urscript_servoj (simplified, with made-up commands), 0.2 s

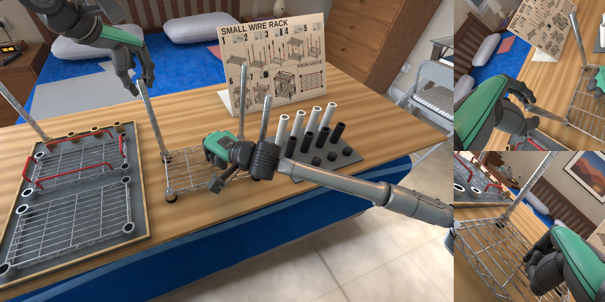R joints 65 28 -82 99 -159 35 -134, 524 99 233, 28 28 -92, 64 66 40, 0, tips 21 44 80, 17 51 125, 6 44 74, -10 40 66, -22 38 60. L joints 133 64 -117 107 89 -58 29, 542 242 445, -1 0 -100, -96 27 1, 22, tips 15 -28 125, 24 -66 125, 6 -66 126, -10 -41 65, -22 -39 59. Torso joints 232. Base. Head 6 39. Camera 141 8 683, 68 8 -73, 10 -100 -1
right: servoj([1.1361, 0.4895, -1.4392, 1.7300, -2.7720, 0.6096, -2.3368])
right: rq_move(255)
right: set_thumb([0.021, 0.044, 0.080])
right: set_index([0.017, 0.051, 0.125])
right: set_middle([0.006, 0.044, 0.074])
right: set_ring([-0.010, 0.040, 0.066])
right: set_little([-0.022, 0.038, 0.060])
left: servoj([2.3283, 1.1234, -2.0409, 1.8759, 1.5561, -1.0130, 0.5045])
left: rq_move(196)
left: set_thumb([0.015, -0.028, 0.125])
left: set_index([0.024, -0.066, 0.125])
left: set_middle([0.006, -0.066, 0.126])
left: set_ring([-0.010, -0.041, 0.065])
left: set_little([-0.022, -0.039, 0.059])
set_torso([0.232])
set_base([0.000, 0.000, 0.0000])
set_head([0.0992, 0.6836])

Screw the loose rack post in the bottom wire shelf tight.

right: servoj([1.1301, 0.4792, -1.4545, 1.7002, -2.7652, 0.6063, -2.3440])
right: set_thumb([0.021, 0.044, 0.081])
right: set_middle([0.006, 0.044, 0.075])
left: servoj([2.3562, 1.0187, -2.0668, 1.9248, 1.3281, -1.2208, 1.1309])
left: set_thumb([0.015, -0.029, 0.125])
left: set_index([0.024, -0.065, 0.125])
left: set_ring([-0.010, -0.041, 0.066])
left: set_little([-0.021, -0.039, 0.059])
set_base([0.000, 0.000, 0.0002])
